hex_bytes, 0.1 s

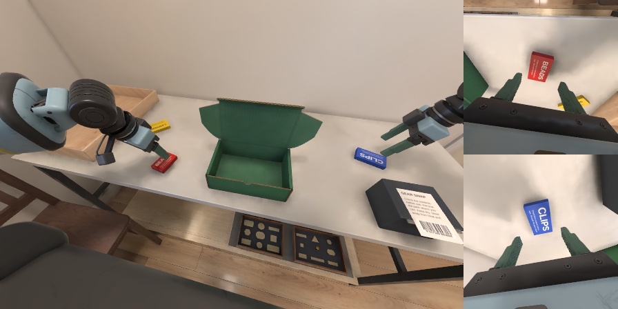R 502 350 359, -27 95 17, -55 0 -83, 79. L -243 357 332, 12 95 28, -91 -1 42, 74. Base. Camera 428, 0 74 67, 100 0 0

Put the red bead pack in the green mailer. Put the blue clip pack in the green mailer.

80D8048208008008005157FF7F98268008008005D0800800800
